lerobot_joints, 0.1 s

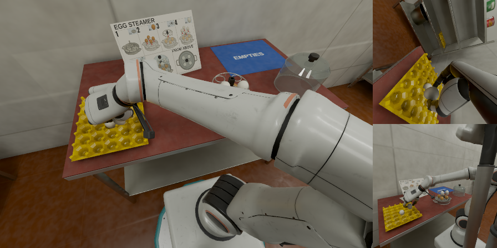R joints -32 -27 132 19 37 -95, 423 279 124, 54 -3 -84, 3 100 -1, 23, tips 22 37 176, 22 97 178, 9 64 89, -14 61 80, -31 60 73. Torso joints 308. Base. Camera 11 137 565, 58 -16 -80, -27 -96 0
{"j1.pos": -32.5, "j2.pos": -26.5, "j3.pos": 132.4, "j4.pos": 18.7, "j5.pos": 36.7, "j6.pos": -94.9, "grip.pos": 17, "thumb_x.pos": 21.5, "thumb_y.pos": 36.7, "thumb_z.pos": 176.2, "index_x.pos": 22.1, "index_y.pos": 97.2, "index_z.pos": 178.0, "middle_x.pos": 9.4, "middle_y.pos": 64.2, "middle_z.pos": 88.6, "ring_x.pos": -14.3, "ring_y.pos": 60.9, "ring_z.pos": 79.6, "little_x.pos": -31.3, "little_y.pos": 59.7, "little_z.pos": 72.5, "t1.pos": 307.6, "forward.pos": 0.0, "left.pos": 0.0, "turn_left.pos": 0.0}

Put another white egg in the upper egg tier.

{"j1.pos": -22.1, "j2.pos": -25.6, "j3.pos": 129.9, "j4.pos": 23.2, "j5.pos": 44.9, "j6.pos": -107.9, "grip.pos": 5, "thumb_x.pos": 22.3, "thumb_y.pos": 44.8, "thumb_z.pos": 175.2, "index_x.pos": 23.0, "index_y.pos": 89.0, "index_z.pos": 176.5, "middle_x.pos": 9.5, "middle_y.pos": 64.2, "middle_z.pos": 88.5, "ring_x.pos": -14.7, "ring_y.pos": 60.7, "ring_z.pos": 79.8, "little_x.pos": -30.7, "little_y.pos": 59.7, "little_z.pos": 72.5, "t1.pos": 307.7, "forward.pos": 0.0, "left.pos": 0.0, "turn_left.pos": 0.0}
